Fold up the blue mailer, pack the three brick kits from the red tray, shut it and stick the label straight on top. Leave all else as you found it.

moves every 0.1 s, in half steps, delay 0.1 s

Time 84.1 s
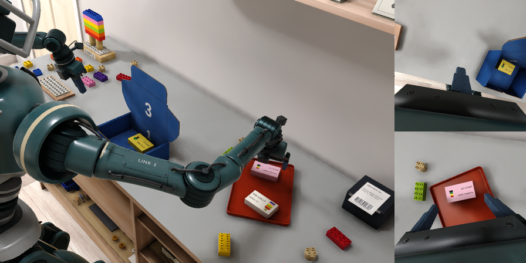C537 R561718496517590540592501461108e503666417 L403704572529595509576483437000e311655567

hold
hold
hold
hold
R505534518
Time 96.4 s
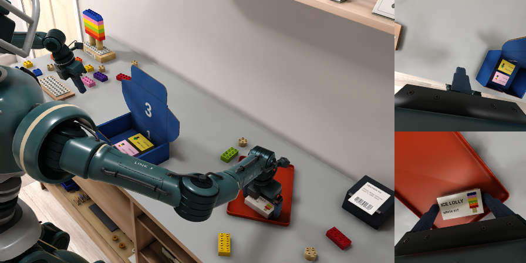C537 R555736466514598515571500430105e502661402 L403704572529595509576483437000e311654567

hold
R500500500500500500497
hold
R500500500500500500497
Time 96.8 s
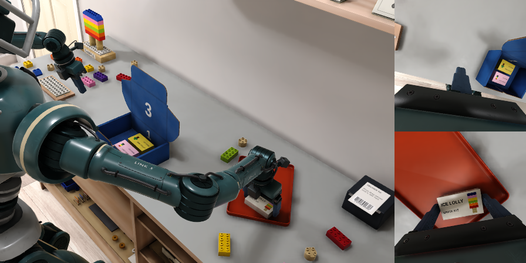C537 R555736466514598515571500430099e502661402 L403704572529595509576483437000e311654567

hold
R500500500500500500497
hold
R500500500500500500497
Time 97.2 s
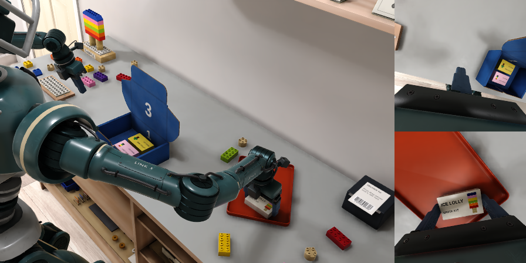C537 R555736466514598515571500430093e502661402 L403704572529595509576483437000e311654567

hold
R500500500500500500497
hold
R500500500500500500497
R500500500500500500497
R500500500500500500497
R500500500500500500497
R500500500500500500497
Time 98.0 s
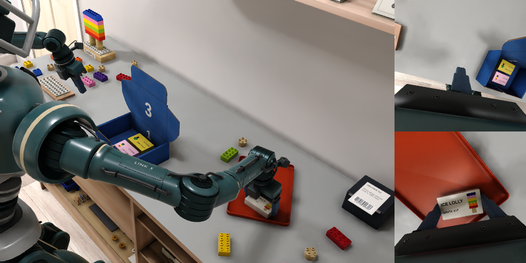C537 R555736466514598515571500430088e502661402 L403704572529595509576483437000e311654567

R500500500500500500497
R500500500500500500497
R500494500500500500497
R497460499500500500497
R494426499500500500497
R477420506500500500497
R455434516500502500497
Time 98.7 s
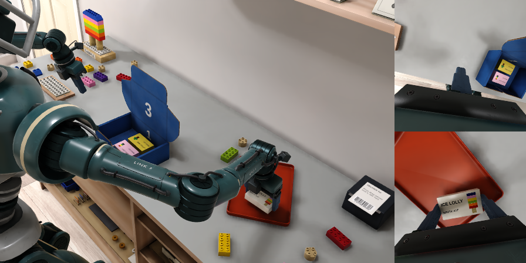C537 R554725466515598515571500430088e501657399 L403704572529595509576483437000e311654567

R423456528500502500497
R395474542500502500497e497484485
R382484546498502501497
R378486549498502501497
